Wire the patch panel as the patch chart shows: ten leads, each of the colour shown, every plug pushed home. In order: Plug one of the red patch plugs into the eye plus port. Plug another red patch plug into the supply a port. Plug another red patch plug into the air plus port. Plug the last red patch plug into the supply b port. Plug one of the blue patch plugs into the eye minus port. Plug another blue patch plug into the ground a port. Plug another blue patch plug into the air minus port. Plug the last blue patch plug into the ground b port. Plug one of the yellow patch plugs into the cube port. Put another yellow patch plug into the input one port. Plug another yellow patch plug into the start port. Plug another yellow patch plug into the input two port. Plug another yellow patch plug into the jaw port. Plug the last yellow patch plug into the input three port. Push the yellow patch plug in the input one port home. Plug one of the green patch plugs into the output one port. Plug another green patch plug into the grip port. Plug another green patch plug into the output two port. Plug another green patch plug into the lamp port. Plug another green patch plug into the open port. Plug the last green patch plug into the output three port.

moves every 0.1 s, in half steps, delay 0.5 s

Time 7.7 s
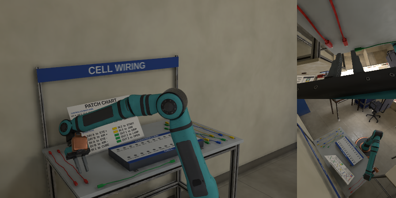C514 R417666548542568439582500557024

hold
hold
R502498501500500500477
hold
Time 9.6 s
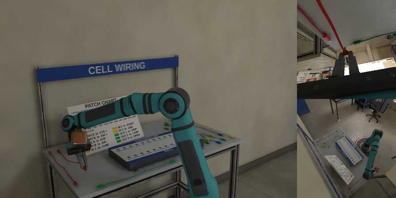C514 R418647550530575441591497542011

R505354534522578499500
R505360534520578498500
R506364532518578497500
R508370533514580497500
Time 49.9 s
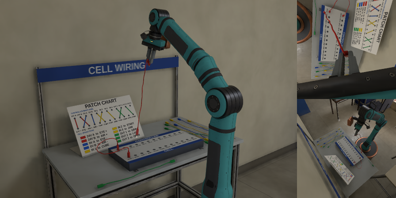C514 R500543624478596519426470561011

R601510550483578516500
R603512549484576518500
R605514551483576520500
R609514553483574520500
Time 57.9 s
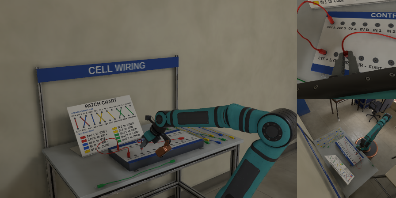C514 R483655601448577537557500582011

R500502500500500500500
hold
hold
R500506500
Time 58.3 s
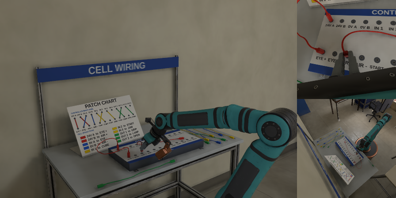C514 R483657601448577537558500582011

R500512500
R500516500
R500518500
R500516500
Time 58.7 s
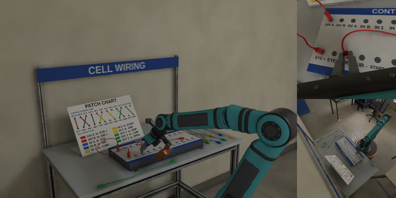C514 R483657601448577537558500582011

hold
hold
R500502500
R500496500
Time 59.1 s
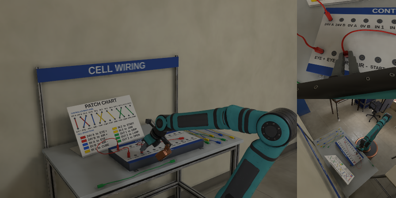C514 R483658601447576537557500582011

R500494500
hold
hold
R500496500502500501514
R500498500502500501512
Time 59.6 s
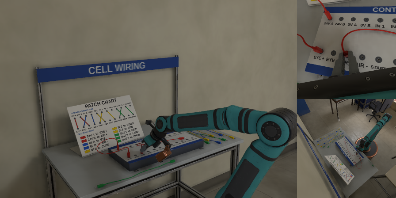C514 R483659601448577537557500582011

hold
R501500498
hold
hold
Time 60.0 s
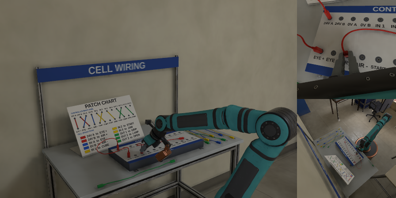C514 R483659601448577537557500582025

hold
hold
R511478493
R523454486498498499500
R531424484494492491500
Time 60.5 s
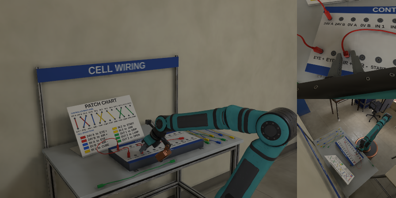C514 R483659601448577537557500582023

R535406489488484481500
R536408503483470466500
R536418518481458455500
R538438530482450449500
R540454539484446446500
R543468545488444443500
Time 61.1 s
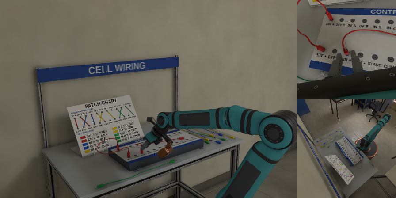C514 R487651599449579534555500583023

R547478550491442443500
R549486551495442443500
R550490552500442443500
R551494555504442444500
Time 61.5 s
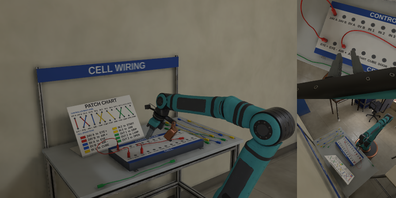C514 R493638602464592516534497594023

R550496559508440444500
R550500564512440446500
R551500566516440447500
R550504568520442449500
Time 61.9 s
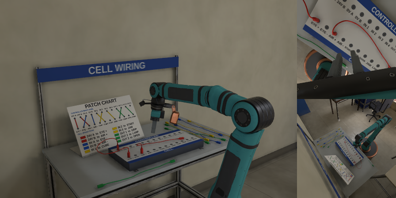C514 R501635610493600504500496600023

R547506569523444451500
R544510567523450458500
R538512561520460468500
R524510541514474478500
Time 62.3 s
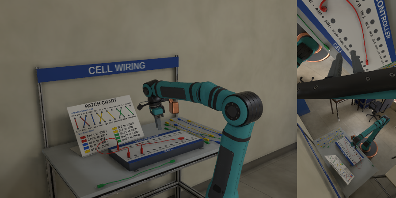C514 R509634620521597512465496593023

R512504522
hold
R502498501503498499500
hold
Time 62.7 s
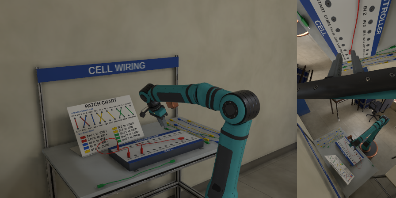C514 R517636632539586532437499578023

hold
hold
R520512510505512496500
R537528523509526489500
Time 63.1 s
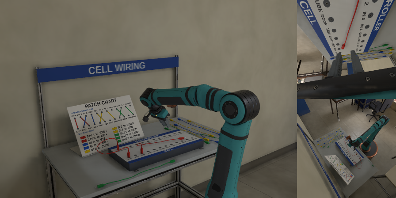C514 R519637636542582539431501572023

R558546536515540479500
R570554543518550471500
R578560545519554465500
R578562545519554462500
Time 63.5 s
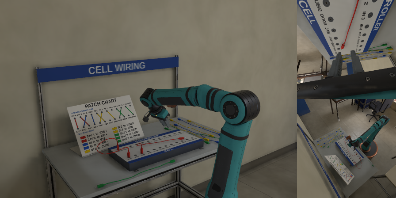C514 R519637636542581540432500573023

R569566537515544464500
R554566526511532471500
R538558514506520483500
R522546506504510490500
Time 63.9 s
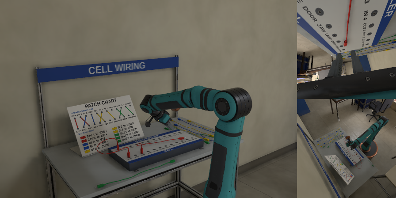C514 R531647644566569532456500590023

R512530500
hold
hold
hold
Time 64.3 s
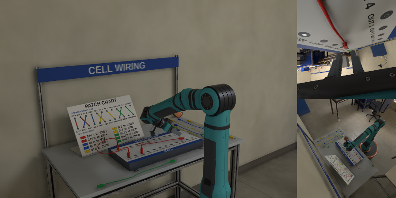C514 R539657649579557523473500596023

R500498500
hold
R501498498500500500477
R501498498
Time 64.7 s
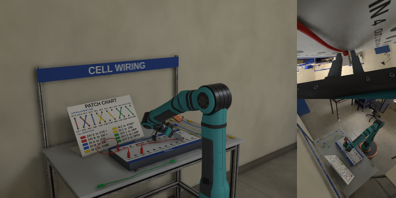C514 R541661649581555522474500597023

hold
hold
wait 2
R498480496500502504500
R490458494498504508500
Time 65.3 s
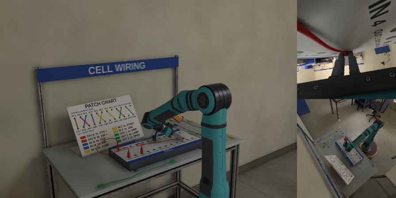C514 R541661649581555522474500597011

R479430489497508517500
R463412484495510527500
R442400476494512541500
R423394469492510551500
R407392464491508560500
R398390460490506566500
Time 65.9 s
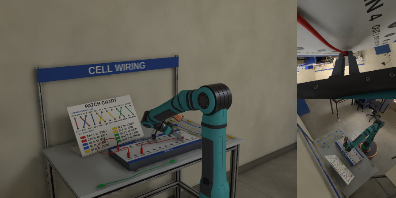C514 R539655649579559519476500597011

R390392461489502571500
R384396459490500574500
R375406456492498575500
R365422452491496576500
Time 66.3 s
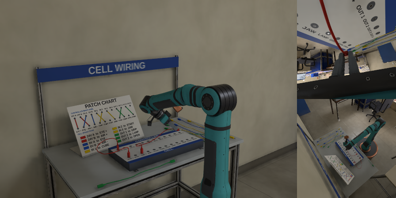C514 R528639644561578512482499598011

R355444446489494575500
R348464442487494572500
R345480440486492569500
R343488439485492566500
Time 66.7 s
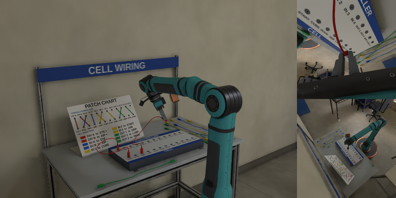C514 R508622637525597507484498599011

R346500441486494562500
R356516444487496555500
R391558459488498542500
R432596477491500530500
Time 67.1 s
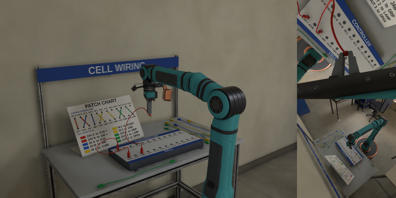C514 R487615629490599501482497598011

R474628496493502519500
R500638507495504511500
R513632510498506508500
R514616508500506504500
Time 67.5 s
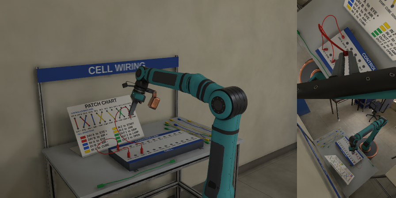C514 R462616620458590492479498598011

R511590505501506503500
R510566504
R506538501
hold
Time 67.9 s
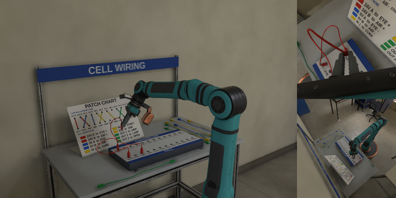C514 R457639619447584489480500598011

hold
R501500498
hold
hold
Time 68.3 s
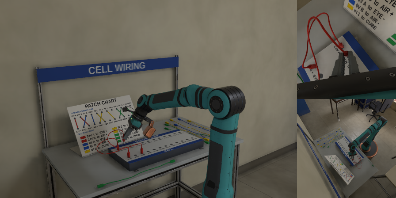C514 R458651620446583490482500598011

R503508499
R503516499
R503520499
R501516498
R501514498
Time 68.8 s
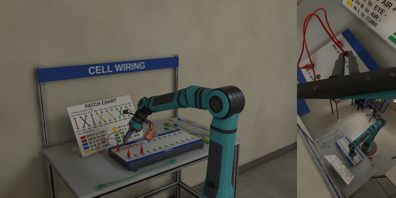C514 R458653620446583491482500598011

R501512498
hold
R500506500
hold
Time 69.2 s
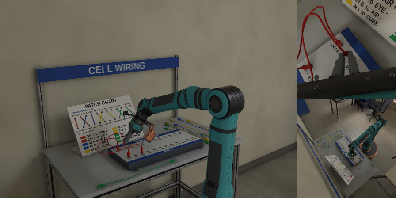C514 R458655620446583490482500598011

hold
R501506498
R501512498
R501518498
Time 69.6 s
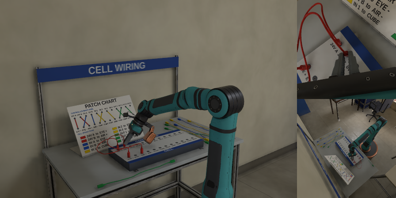C514 R458657620445583490482500598011

R501520498
R500518500
hold
hold
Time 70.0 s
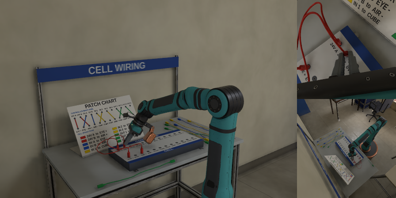C514 R458658620445583490482500598011

R501504498
R501496498
hold
R501494498
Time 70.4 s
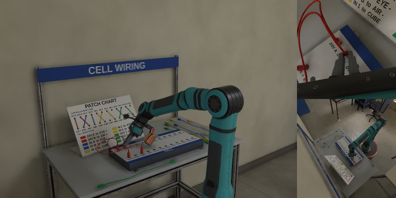C514 R458659620445583490482500598011

hold
hold
R503496499500500500514
R503498499500500500512
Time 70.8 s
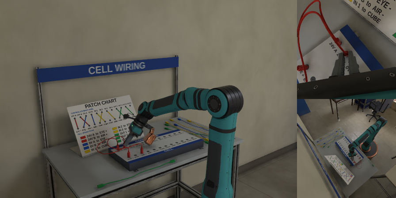C514 R458659620446583490482500598011

hold
hold
hold
hold
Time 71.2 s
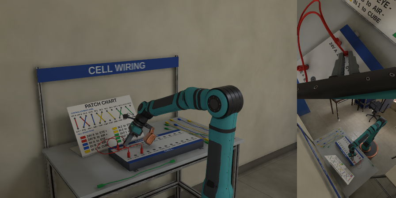C514 R458659620446584490482500598012

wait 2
R512476500
R521452504
R535420512501492498500
R546402524503484495500
R558400550506472490500
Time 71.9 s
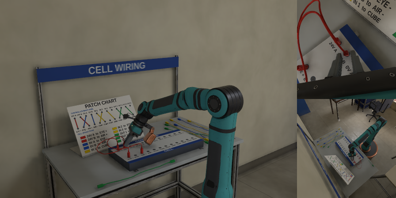C514 R458659620446584490482500598023

R572410577509462485500
R582430600514452478500
R590446614518444474500
R594462621522438471500
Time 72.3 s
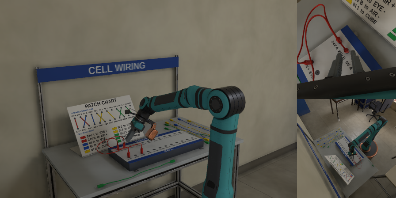C514 R464646623448585489477499597023

R596472627524434472500
R597482628527432472500
R596490630530430474500
R595494629531430477500
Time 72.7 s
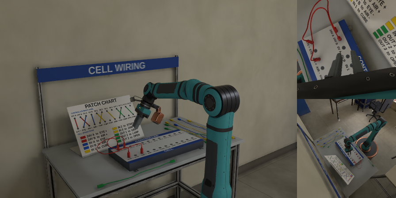C514 R477634639463591484451495587023

R593496628534430479500
R592498629535430482500
R589496630537430485500
R587496633538430488500
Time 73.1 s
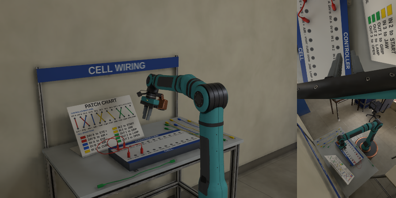C514 R493632661483598488420493560023

R586496635540430492500
R585498637543432496500
R585502637543434498500
R582514635541440502500
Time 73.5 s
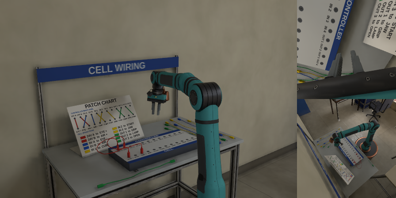C514 R506631680493600500404493527023

R579532631540444504500
R573556622538448507500
R567578612535454508500
R561590603533460511500
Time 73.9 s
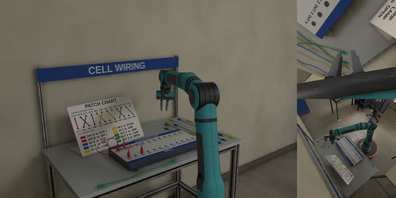C514 R522631706490597522402495482023

R556596596530468512500
R551588581526478511500
R542572566521488508500
R527544540
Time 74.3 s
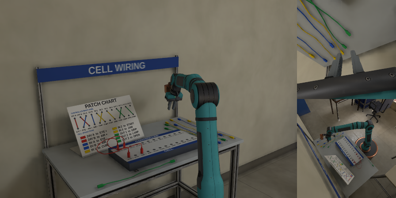C514 R533639725479591535410497456023

hold
hold
R500500500502500501500
hold
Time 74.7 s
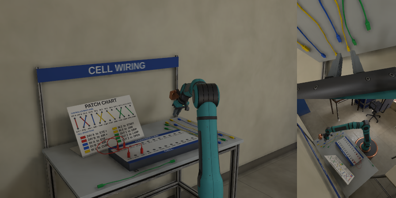C514 R541654739468584544419499442023

hold
R499496497
hold
hold
